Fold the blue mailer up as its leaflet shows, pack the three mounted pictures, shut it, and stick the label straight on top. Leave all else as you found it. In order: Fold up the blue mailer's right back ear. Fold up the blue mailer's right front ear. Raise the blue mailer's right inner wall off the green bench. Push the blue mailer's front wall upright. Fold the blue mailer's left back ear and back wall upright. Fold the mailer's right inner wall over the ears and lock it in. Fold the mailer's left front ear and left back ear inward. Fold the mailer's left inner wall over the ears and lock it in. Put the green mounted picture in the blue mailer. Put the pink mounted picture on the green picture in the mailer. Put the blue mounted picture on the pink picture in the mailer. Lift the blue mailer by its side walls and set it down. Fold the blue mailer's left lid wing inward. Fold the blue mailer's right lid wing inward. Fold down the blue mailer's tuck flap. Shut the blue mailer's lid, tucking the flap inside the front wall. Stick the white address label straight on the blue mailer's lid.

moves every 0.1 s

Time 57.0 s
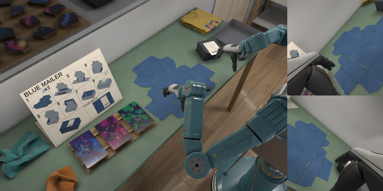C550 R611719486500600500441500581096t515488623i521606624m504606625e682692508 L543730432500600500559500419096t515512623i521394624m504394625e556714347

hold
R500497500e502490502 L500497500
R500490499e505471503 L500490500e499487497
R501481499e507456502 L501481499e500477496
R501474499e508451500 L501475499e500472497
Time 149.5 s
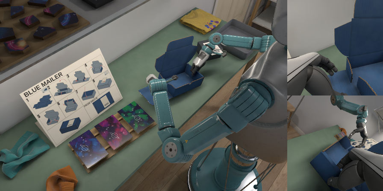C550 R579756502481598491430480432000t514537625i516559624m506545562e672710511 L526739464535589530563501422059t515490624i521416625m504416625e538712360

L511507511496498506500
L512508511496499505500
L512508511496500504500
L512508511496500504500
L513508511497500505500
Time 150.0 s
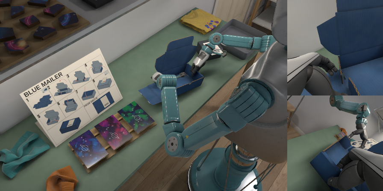C550 R579756502481598491430480432000t514537625i516559624m506545562e672710511 L532743469527593524564502423059t515490624i521416625m504416625e541715367

L513507511497500506500
L513507511498500506500
L513507511498501506500
L513507511498501506500
L512506511498500506500t501501501
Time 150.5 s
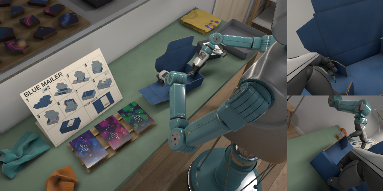C550 R579756502481598491430480432000t514537625i516559624m506545562e672710511 L539747475516597521563506423059t514490624i521416625m504416625e545718374

L511506511499500507500
L510505510500500507500i501499501
L510504510500501507500
L509504510500501506500
L505502507
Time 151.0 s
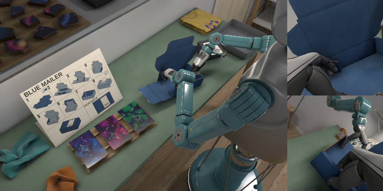C550 R579756502481598491430480432000t514537624i516559624m506545562e672710511 L543749480505598520562513422060t515491625i522415626m504416625e550721379

L502501503500500501500t500496500i500503500m500501500
Lt500493499i499505499m500502499
L499501499
L494499494499500496500m500501500
L488496488499500492500t500501500i500499500m500499501
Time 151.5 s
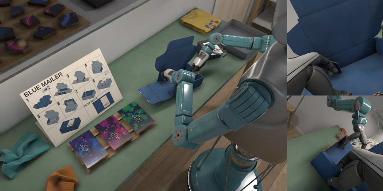C550 R579756502481598491430480432000t514537624i516559624m506545562e672710511 L542749478508598520562511423049t515484624i521420625m504418625e550721378

L483493485500499490500t500503500
L481492484501499490500t500504500i500498500
L479490483501500490500i500498500m500499500
L477488483502500491500t500503500i500498500e483487481
L475483484503500493500t500503500
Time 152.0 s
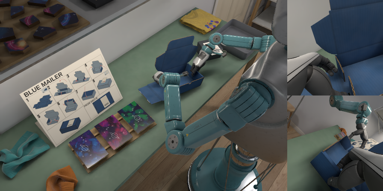C550 R579756502481598491430480432000t514537624i516559624m506545562e672710511 L532743469524594522564502423056t515488624i521418625m504416625e542716370

L474478484504500495500t500503500i500498500m500499500
L474476483504500495500
L476478485504500495500
L485486491
L494496497
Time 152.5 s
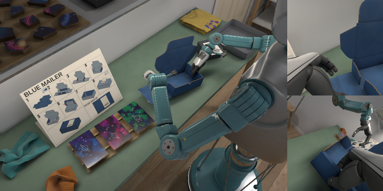C550 R579756502481598491430480432000t514537624i516559624m506545562e672710511 L521732463531591528564502423059t515490624i521416625m504416625e535709361

hold
hold
hold
Lt500503501i500496501m500505498
Lt500508501i498493501m500519489
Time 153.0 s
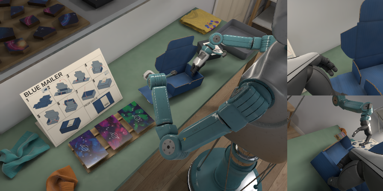C550 R579756502481598491430480432000t514537624i516559624m506545562e672710511 L521733463531591527564501423061t515492625i521413626m504419624e535709361

Lt501512501i496485500m501537469
Lt501513500i495485499m502533461
Lt500513498m502518464
Lt500510498i498495499m501505479
Li500497499
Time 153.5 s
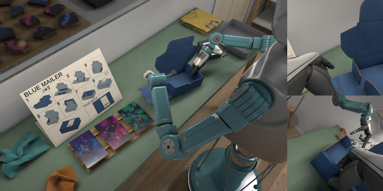C550 R579756502481598491430480432000t514537624i516559624m506545562e672710511 L521733463531591527564501423070t515511623i515397625m506456576e535709361

Li500497499m500500497
Rt501509497i501494498m500499503 L499500500t500498501i500506501
Rt502519493i503485494 L495501498501500498500t500492501i500511501
Rt504529487i505475488 L490501495502500497500t500486501i500512501
R501504500t504530486i505474487m500500502 L487501494502501496500t500487501i500512500
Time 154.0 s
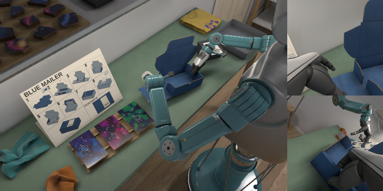C550 R579756502481598491430480432000t514539624i516557624m506545562e672710511 L519733461534590529564501423056t515503624i516407625m506456575e535709360

Rm500500501 L487501494503501496500i500513500
L487501494503501497500i500512500
R501503500 L489501493502501498500t500498498i500512500
L489500493502502498500t500493499i500505500
L490501493502503498500t500490500i500504500
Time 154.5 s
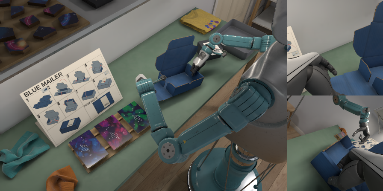C550 R579756502481598491429480432000t514539624i516557624m506545562e672710511 L513733458539586532561501421037t516492624i516424625m506456575e534707357

R500502500 L490501493502503499500t500489500
L490501494502503500500t499500500
L491501493502504501500t500494499i500510498m500500498
L493501493501505502500t500499500i500501500m500500499
R500501500 L495502492501506503500t500495500i499498500
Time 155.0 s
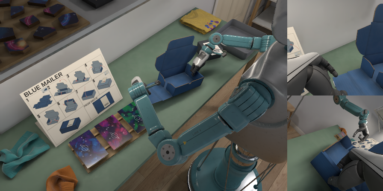C550 R579756502481598491429480432000t514539624i516557624m506545562e672710511 L508733454540586531555504417027t515484624i516429625m506456573e533705354

L495502493501507503500t500494500i500502500
L495502492501507503500t501484497i501514497m500500498
L495501492502507503500t500498500i500501500m500500501
R500500500 L495501492502507503500t499503500i499493501
L495502493501507503500t499507501
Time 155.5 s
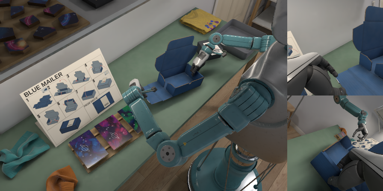C550 R579756502481598491429480432000t514539624i516557624m506545562e672710511 L505734450539587529543510410021t515479624i515428625m506456574e532703352

L495502493501506503500
L495501493501506502500
R500499500 L497501495501504501500
hold
hold
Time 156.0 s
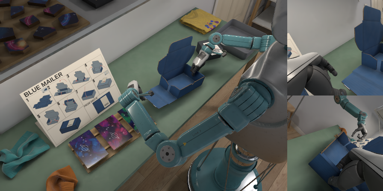C550 R579756502482598491430481432000t513539624i516557624m506545562e672710511 L504735447539588527537513408025t515481624i515426625m506456574e532703352

hold
hold
hold
R500499500
hold
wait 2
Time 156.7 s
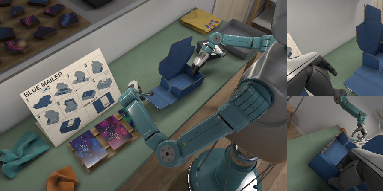C550 R579756502482598491430481432000t513539624i516557624m506545562e672709511 L504735447539588527537513408025t515481624i515426625m506456574e532703352

L507506491499497500500
Rt505530485 L515511483499493500500
L518513479500492500500
L518513480501492500500
L516515483500493500500
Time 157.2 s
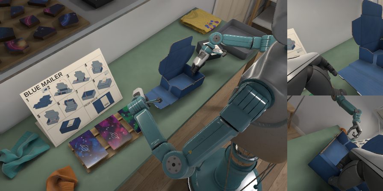C550 R579756502482598491430480432000t513539624i516557624m506545562e672709511 L510740439535588531547512412025t515481624i515426625m506456574e538703340

L512517487500495500500
L508521493500497500500
L504522499
L504515504501501499500
L506505507502502499500
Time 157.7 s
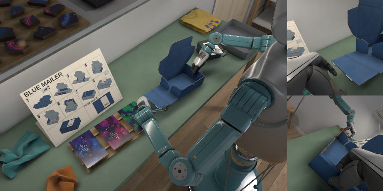C550 R579756502482598491430481432000t513539624i516557624m506545562e672709511 L515749437534588533551513415025t515481624i515426625m506456574e543705336

L507500508502502499500
L507500507502503500500
R499500499502500499500 L504502505504507502500
R498499497504500497500 L502504504505511504500
R497498496504500495500 L501504503505513505500i501500500
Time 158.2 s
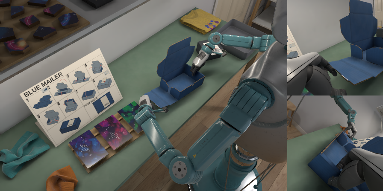C550 R579756502484599494429485431000t513538624i516556623m506545562e671709511 L517750440536587535541519411025t515481624i514426625m506456574e543707338

R496499496504500495500t506532485 L502504503505514505500
R496499496505499496500 L504499505504514506500
R496499495505499496500 L505494508503513507500
R497499496504500495500 L505492509502513507500
R497499496505500495500 L506492508502512507500
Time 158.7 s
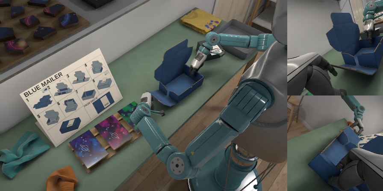C550 R578756501494600503428497430000t513538624i516556623m506545562e667708512 L518749442534588533516529406025t515481624i515426625m506456574e541708344

R497500496505500495500 L504495505501507504500
R497500497505500496500
R498502498503500497500 L500500500500501500500
R499503499 Li500499500
hold
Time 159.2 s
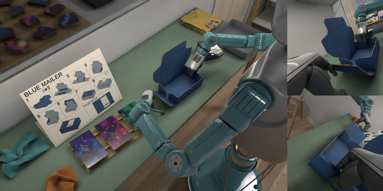C550 R577756500500600509428506431000t513538624i516556623m506545562e663707513 L519747444533589532509530405025t515481624i515426625m506456574e540708345

hold
L504496508500506503500
L508492515501511506500
L512490516501509506500i500499501
L515491512500506504500
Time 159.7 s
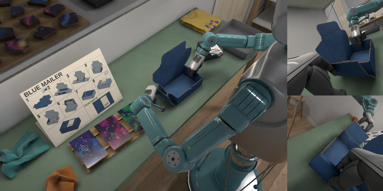C550 R577756500500600509428506431000t513538624i516556623m506545562e663707513 L523744449530591529496532405025t515481624i515425626m506456574e538709349

L517490511500507504500
L517491512500509505500
L516492513500511506500
L514492513500513507500
L512492513500515508500i500500499
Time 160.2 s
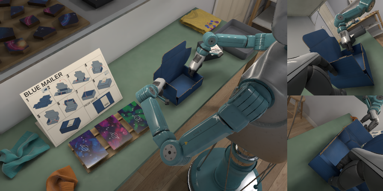C550 R577756500500600509428506431000t513538624i516556623m506545562e663707513 L531740455525594524474530408025t515481624i515425626m506456574e536708355

L512494514500516508500i500500499
L512496514499516508500
L511497514498516509500
L510498513497516509500
L510500513497516508500
